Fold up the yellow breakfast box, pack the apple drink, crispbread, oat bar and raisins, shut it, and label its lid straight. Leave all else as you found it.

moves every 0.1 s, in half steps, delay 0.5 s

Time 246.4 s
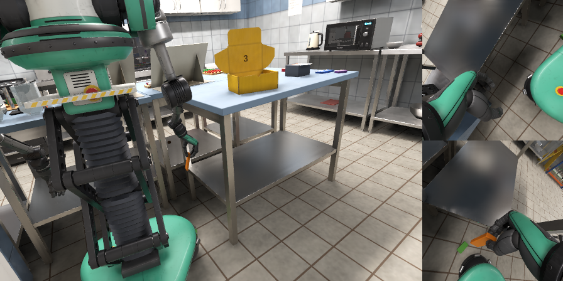C524 R455648526477597492591524533007t514532625i521554625m505554625r488549622l472551610e465546457 L300653460510587453518451415053t515487625i521420625m504420625r487419622l472417609e314539407

R500542500e502546498 L498542500e495544493
R500542500e505546497 L500542500e495546495
R500544498e502546498 L500544500e497546497
R500546500e502546500 L500546498e496546499
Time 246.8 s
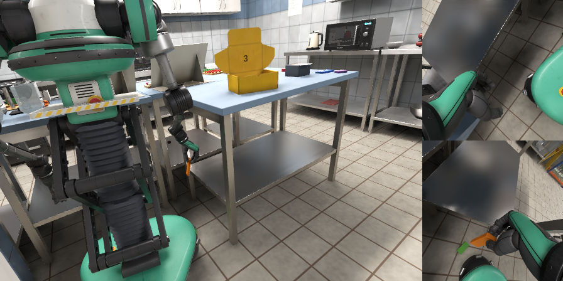C524 R455659526477597491591524533007t514532625i521554625m505554625r488549622l472551610e464555457 L301664459511587452518451415053t515487625i521420625m504420625r487419622l472417609e314549408

R502544498e502546498 L498544498e495544497
R502540500e505546497 L500542498e495544495
R500542498e502546498 L500544498e497546497
R500544498e502546500 L500546498e496546499
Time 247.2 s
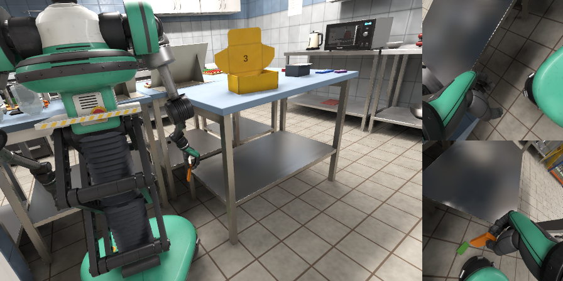C524 R455668526477597491591524533007t515532625i521554625m504555626r488549622l472551610e465564457 L301673459511587452518451415053t515487625i521420625m504420625r487419622l472417609e313558407

R500544500e502546500 L500544500e494544499
R502542500e502546498 L500542500e493544496
R500542500e502546498 L500542498e495544495
R500542498e504546499 L500542498e495544497
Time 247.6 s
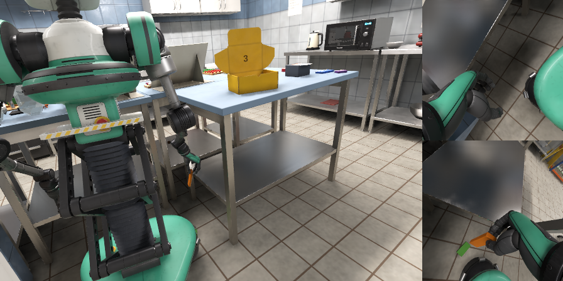C524 R455677526477597491591524533007t515532625i521554625m504555626r488549622l472551610e465573457 L301682459511587452518451415053t515487625i521420625m504420625r487419622l472417609e313567407

R500542500e504546499 L500542498e495544497
R500544500e502548500 L498544500e494546499
R500544500e502548500 L498544500e494546499
R500542500e504546499 L498542500e493544496
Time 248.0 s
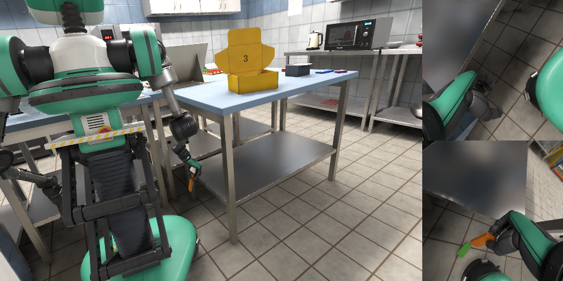C524 R455686525477597491591524533007t515532625i521554625m504555626r488549622l472551610e466582457 L301691459511587452518451415053t515487625i521420625m504420625r487419622l472417609e312576406

R500542500e504546499 L500542500e493544496
R500544500e502548500 L500544500e494546499
R498542500e502548498 L500542500e493546496
R500542500e502548498 L500544498e493546496
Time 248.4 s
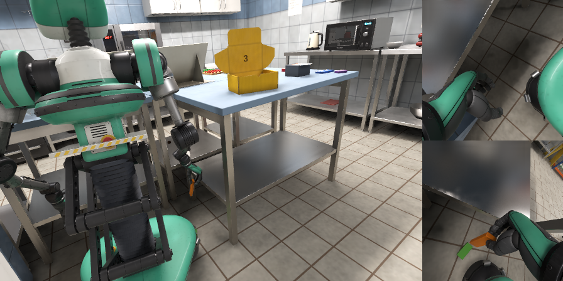C524 R455695525477597490591525533007t515532625i521554625m504555626r488549622l472551610e466592457 L301700459511587452518451415053t515487625i521420625m504420625r487419622l472417609e310585406

R500542500e504548499 L500542498e493546496
R500542502e504548501 L500542500e492546498
R498540502e504548499 L498540500e492544498
R498542500e504546499 L498542502e492544498
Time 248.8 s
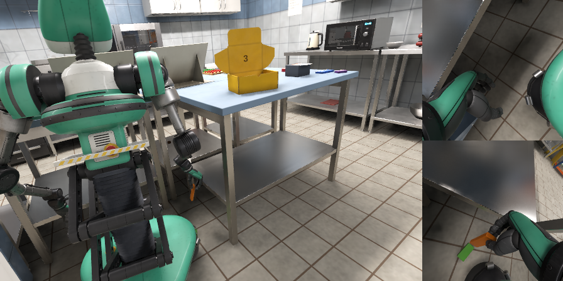C524 R455703525477597491591525533007t515532625i521554625m504555626r488549622l472551610e467601456 L301708459511587452518451415053t515487625i521420625m504420625r487419622l472417609e309594405

R500542500e504546499 L500542502e492544498
R500540502e504546499 L500540502e492544498
R499534504e505546497 L497534503e491542494
R497526503e507542495 L497526503e490536492
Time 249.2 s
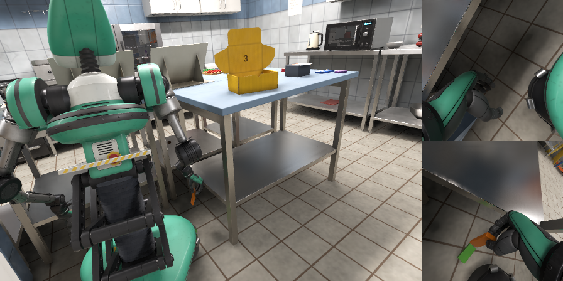C524 R455712525477597491591524533007t515532625i521554625m504555626r488549622l472551610e468610456 L301717459511587452518451415053t515487625i521420625m504420625r487419622l472417609e307603404

R499518504502500500500e507530495 L499520504502498500500e491526494
R499510504e502514498 L499510504
R499502504 L497502503
Rt500515495i500492497
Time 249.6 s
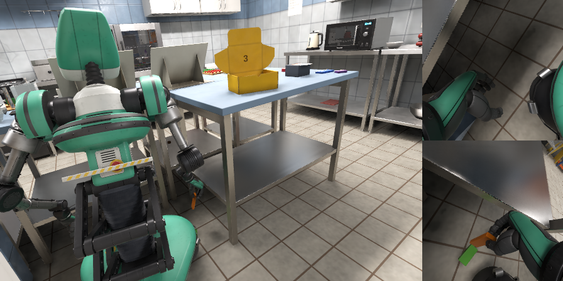C524 R455720526477597491591525533007t515532625i521554625m504555626r488549622l472551610e469620456 L301725459511587452518451415053t515487625i521420625m504420625r487419622l472417609e306611404

hold
hold
hold
R512526482500506498500
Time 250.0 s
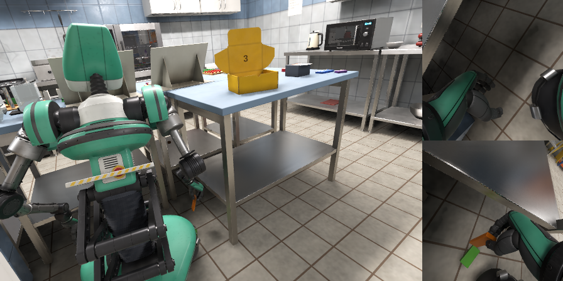C524 R455723527477597492591524533007t515532625i521554625m504555626r488549622l472551610e469624455 L300728460511588453518452414053t515487625i521420625m504420625r487419622l472417609e304615403

R522550466500512498500
R526564455500518498500
R526562457502518498500e482510500
R526562457501518496500e495508513
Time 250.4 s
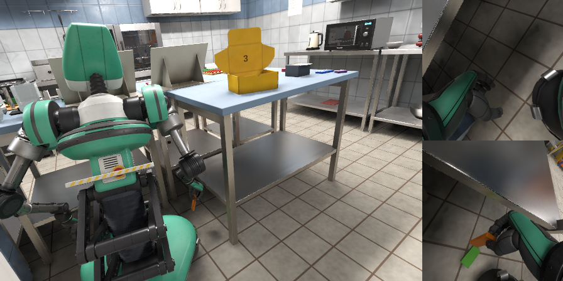C524 R454723527477597492591524533007t514532625i522554625m504555626r488549622l472551610e469624456 L300728460511587453518452415053t515487625i521420625m504420625r487419622l472417609e304615403

R525562460501518496500e500510520
R519558467501514496500e489512522
R512554474500510498500e481514520
R501544486500506500500t501515495m500493496e484514527
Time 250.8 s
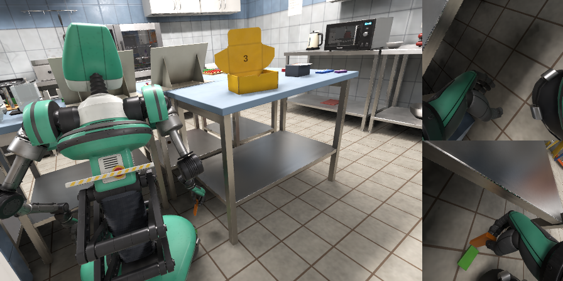C524 R458732521477597494594523525007t514532625i522554625m504555626r488549622l472551610e466625455 L300728460511587453518451415053t515487625i521420625m504420625r487419622l472417609e304615403

R494538490500504500500e493512533
R493534496e491512533
R492532498
R494520499
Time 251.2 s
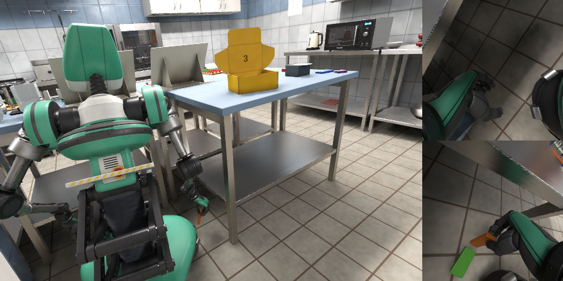C524 R462744513479598497597521515007t514532625i522554625m504555626r488549622l472551610e464627459 L300728460511587453518451415053t515487625i521420625m504420625r487419622l472417609e304615403

hold
hold
hold
R492506498
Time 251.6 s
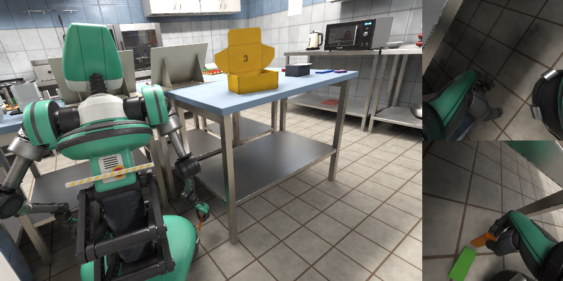C524 R461752512479598498597521513007t514532624i522554625m504554625r488549622l472551610e461630465 L300728460511587453518451415053t515487625i521420625m504420625r487419622l472417609e304615403

R484512497500498500500e495504515
R480510498e497504516
R486504499e502502511
R486498497e502500500
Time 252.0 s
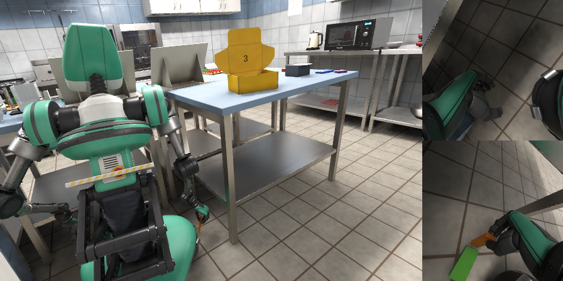C524 R461754512479598498597521513007t514532624i522554625m504554625r488549622l472551610e461630466 L300728460511587453518451415053t515487625i521420625m504420625r487419622l472417609e304615403

R486492497
R486486499
R486486497
R486484497
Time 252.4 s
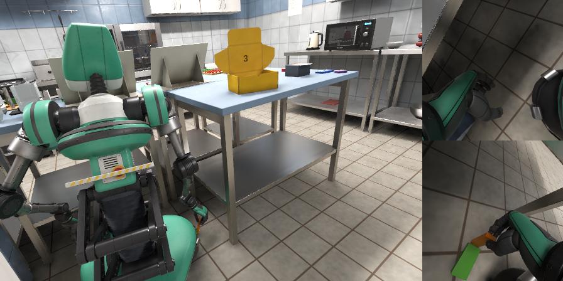C524 R458755511479598497597521514007t514532625i522554625m504554625r488549622l472551610e460631468 L300728460511587453518451415053t515487625i521420625m504420625r487419622l472417609e304615403

R484484497
R484482499
R484480497
R484478499
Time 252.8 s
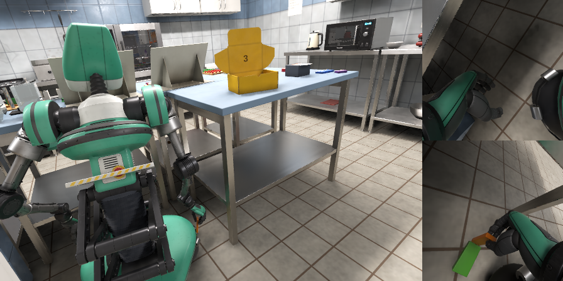C524 R455753511480598497597521514007t515532625i522554625m504554625r488549622l472551610e460630466 L300728460511587453518451415053t515487625i521420625m504420625r487419622l472417609e304615403

R482478496
R482480496
R482480498
R482480498
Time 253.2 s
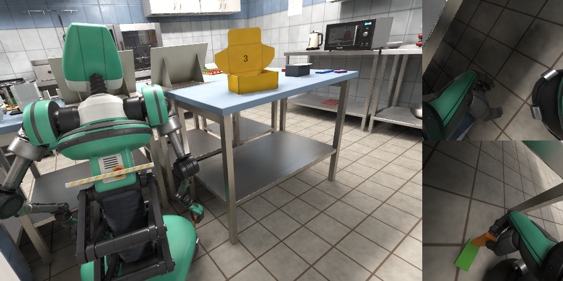C524 R452750510479598497597521513007t515532625i522554625m504554625r488549622l472551610e461629463 L300728460511587453518451415053t515487625i521420625m504420625r487419622l472417609e304615403

R482482496
R488488497
hold
hold
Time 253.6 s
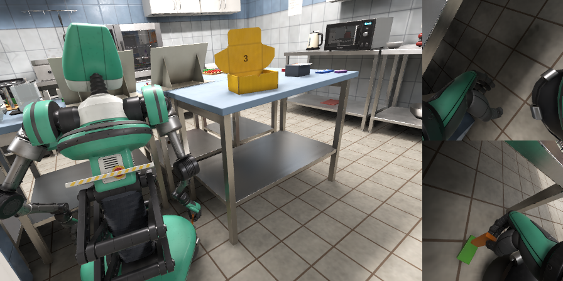C524 R448746510479598497597521513007t515532625i522554625m504554625r488549622l472551610e462628460 L300728460511587453518451415053t515487625i521420625m504420625r487419622l472417609e304615403

hold
R500500500
hold
R500502500t500516495m500495498
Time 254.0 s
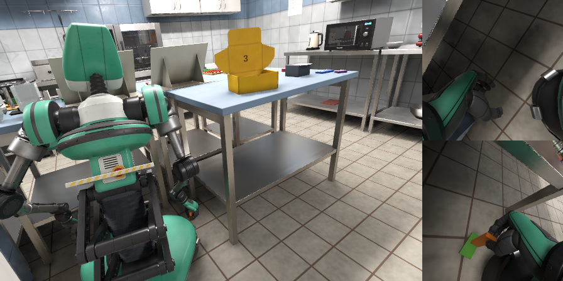C524 R446743510479598497597521513007t515532625i522554625m504554625r488549622l472551610e461628459 L300728460511587453518451415053t515487625i521420625m504420625r487419622l472417609e304615403

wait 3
R479488510499500506500 L515484536508500493500t500505500i500495500m500495500r500495500l500495500
R459476518497502514500 L529468572516500485500t500508500i500492500m500492500r500492500l501494500
R448468523496502518500e506498501 L538458596521500480500l501496500
R448468521496502520500 L539460591521500480500l500498499
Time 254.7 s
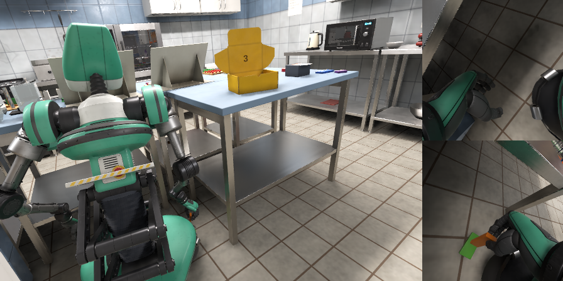C524 R446744510479598497597521513007t514532624i522554625m504554625r488549622l472551610e461628459 L300728460511587453518451415053t515487625i521420625m504420625r487419622l472417609e304615403

R450468522496500520500 L542462589520500482500l500498499
R448470521496502520500 L545466584518500482500
R448470521496502518500 L553470577518500483500
R448470523496502520500 L556476570516500485500
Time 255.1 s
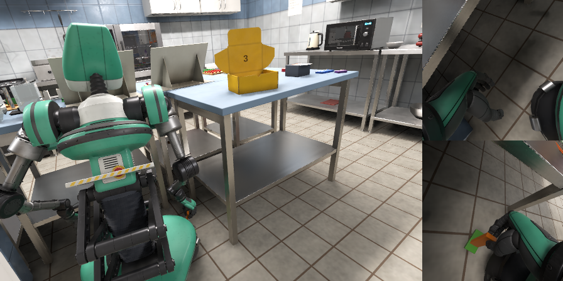C524 R439740512472596496595528512007t514532624i522554625m504554625r488549622l472551610e461628459 L305724472518590460515457411066t515494625i521413626m504413625r487412622l473411609e303616405

R448470521496502520500e507504516 L562480563513498487500
R446472521496502520500e508504518 L563484557513498488500
R447474519495502521500e508504520 L567488550510500490500
R446476515495502523500e504502517 L568490546510500492500
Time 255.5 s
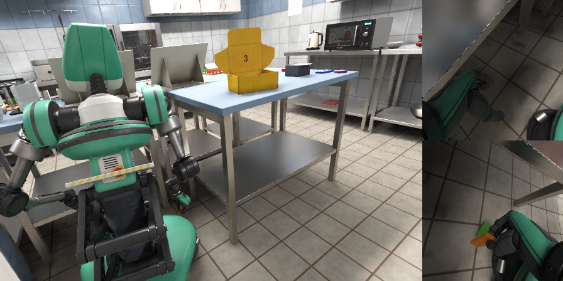C524 R429733517460592494591540510007t514532624i522554625m504554625r488549622l472551610e461628459 L315717489529591472510467406068t515495625i521412625m504412625r487411622l474413610e304619410

R448478513495502523500 L571494542508500492500
R450480512495502523500 L571494540508498492500
R451482510495502523500 L569494540508498492500
R453484508495502523500 L569494540508500493500
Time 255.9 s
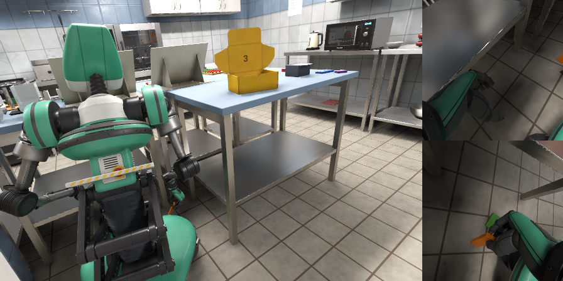C524 R418728521448585492585552507007t514532624i522554625m504554625r488549622l472551610e462629462 L328714501537591479508475404068t515495625i521412625m504412625r487411622l474413610e308624414

R454486506495502523500 L571494542510500494500
R454488506495502523500 L571494542510500494500
R454488506495502523500e499504516 L571494540508498492500
R454488506495502521500e502504521 L571494540508500492500
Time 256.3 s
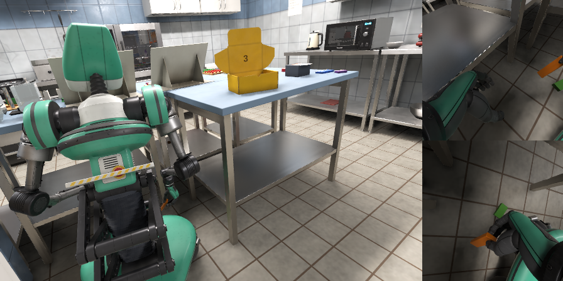C524 R407723523435575490576565504007t514532624i522554625m504554625r488549622l472551610e461630464 L342713510542589484508479402068t515495625i521412625m504412625r487411622l474413610e316628419

R454488506495502521500e505502524 L571496540508500492500
R456488505495502521500e499504516 L565494539508500493500e519510533
R472492504497502516500e498502510 L543494526e505506524
R490496500
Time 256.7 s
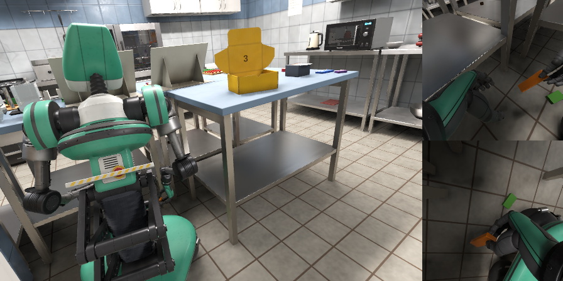C524 R397720525424564489564577500007t514532624i522554625m504554625r488549622l472551610e459631466 L357712518547588490507485401068t515495625i521412625m504412625r487411622l474413610e324632424

hold
hold
hold
hold
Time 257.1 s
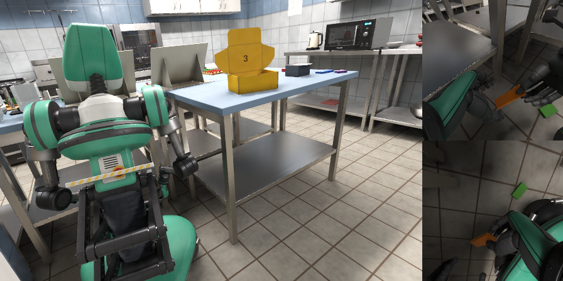C524 R388718526416553488553585497007t514532624i522554625m504554625r488549622l472551610e459631470 L369711525551586493506489401068t515495625i521412625m504412625r487411622l474413610e328634430

L508516500e494500509
L518532500e492502519
L523542499e499504524
L523540499
L523538499
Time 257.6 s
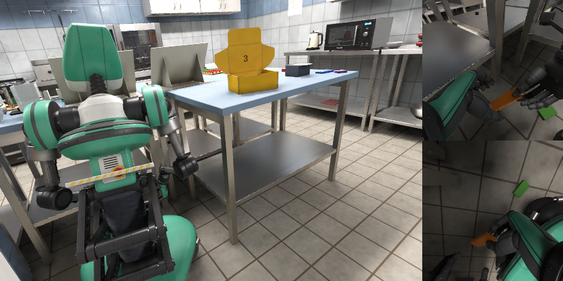C524 R388718526415552489553585497007t514532624i522554625m504554625r488549622l472551610e459631470 L370711525551586494506489401068t515495625i521412625m504412625r487411622l474413610e328634430

L521536498
L514522501
hold
hold
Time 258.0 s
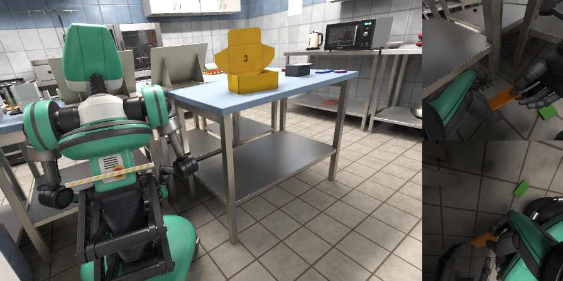C524 R388718526415552488553585497007t514532624i522554625m504554625r488549622l472551610e459631470 L373718525551586493506489401068t515495625i521412625m504412625r487411622l474413610e328634434

L500500498
hold
Lt500496500i500505500m500505500r500504500l499501500
Ll499501500
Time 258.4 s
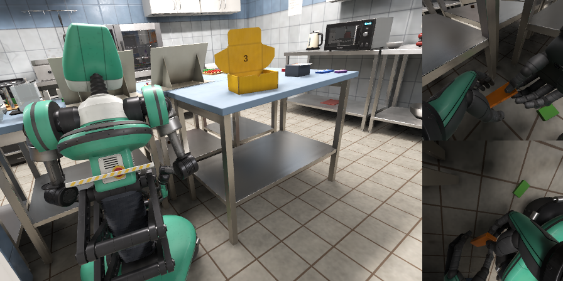C524 R388718526415552488553585497007t514532624i522554625m504554625r488549622l472551610e459631470 L376723525551586494506489401068t515495625i521412625m504412625r487411622l474413610e330635437

Lt500496500i500505500m500505500r500504500l499500499
Lt500496500i500505500m500505500r500505500l499498499
Lt500496500i500505500m500505500l499497498
Lt500496500i500505500m500505500r500505500l499496498
Lt500496500i500505500m500505500r500505500l499492498
Lt500496500i500505500m500505500r500505500
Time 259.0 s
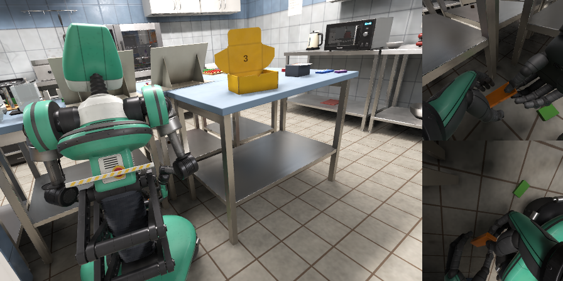C524 R388718526415552488553585497007t514532624i522554625m504554625r488549622l472551610e459631470 L376723525550586494506489401061t515492625i521416625m504416625r487415622l474417611e330635437

Lt500496500i500505500m500505500r500506500
Lt500496500i500505500m500505500r500506500
Lt500496500i500505500m500505500r500506499
Lt500496500i500505500m500505500r500506500
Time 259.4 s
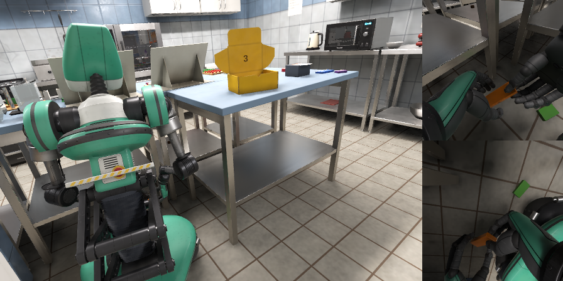C524 R388718526415552488553585497007t514532624i522554625m504554625r488549622l472551610e459631470 L376723525550586494506489401050t515487625i521422625m504422625r487420622l474417611e330635437

Lt500495500i500505500m500505500r500506500
Lt500495500i500505500m500505500r500505500
Lt500495500i500506500m500505500r500506500
Lt500498500i500502500m499500500r500505500
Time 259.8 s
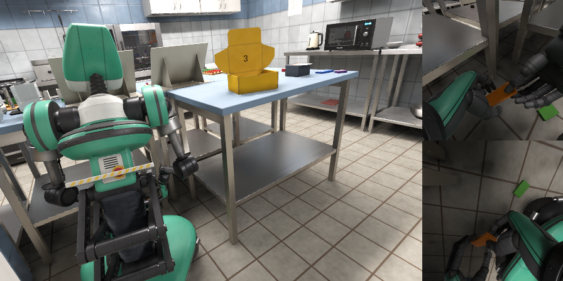C524 R388718526415552488553585497007t514532624i522554625m504554625r488549622l472551610e459631470 L376723525550586494506489401039t515483625i521429626m504429625r487428622l472410609e330635437

Lt500493498i500503498m500500499r500501499
Lt500488497i500504498m500501499r500502499
Lt500487497i500505498m500502499
Li499506499r500502500
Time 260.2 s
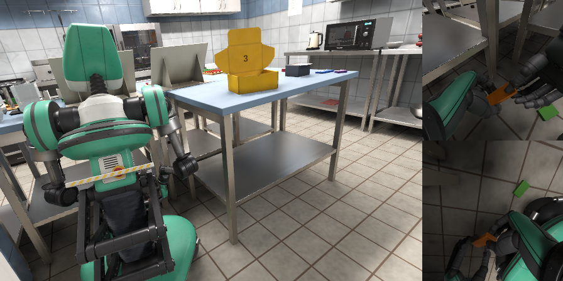C524 R388718526415552488553585497007t514532624i522554625m504554625r488549622l472551610e459631470 L376723525550586494506489401030t515479625i521434626m504434625r487434622l472410609e330635437

Lm500503499
hold
Lr500503499
Rt498497499i500503500m500503500r500503500l500503500
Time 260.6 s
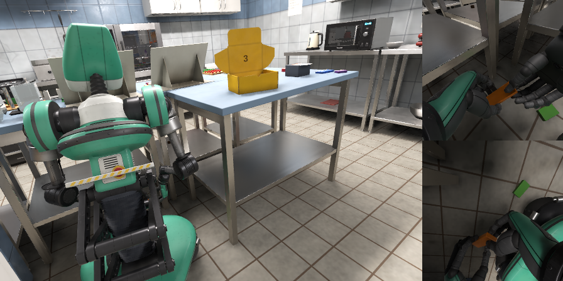C524 R388718526415552488553585497007t514532624i522554625m504554625r488549622l472551610e459631470 L376724525550586494506489401028t515477624i521434625m504434625r487435622l472410609e330635437

Rt497490501i499503500
Rt498488501i499503500m501503500l498505501
Rt498488501i499507502m500506503r500506502l499506501
Rt499490500m501506503r500506502l499506501
Rt498491499i500507501m500506502r500506502l499506501
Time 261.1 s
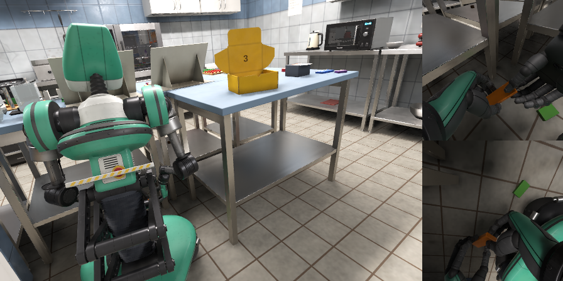C524 R388718526415552488553585497007t514532624i522554625m504554625r488549622l472551610e459631470 L376723525550586494506489401028t515477624i520435626m504434625r487435622l472410609e330635437

Rt499494499i500507501m501507502r501507502l499506501
Ri500507501m500507502r501507502l499506501
Rt500500499i500507501m500507502r501507502l500506500
Rt500501500i500507501m500507502r500507501l500506500
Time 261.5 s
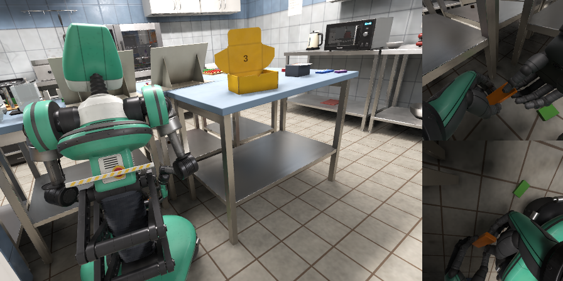C524 R388718526415552488553585497027t511519625i520561626m504560627r488555623l471558610e459631470 L376724525550586494506489401028t515477624i520434626m504434625r487436622l472410609e330635437

Rt500502500i500507501m500507502r500507501l500506500
Ri501507500m500507501r500507501l500506500
Ri501507500m500507501r500507501l500506500
Ri501507500m500507501r500507501l500506500
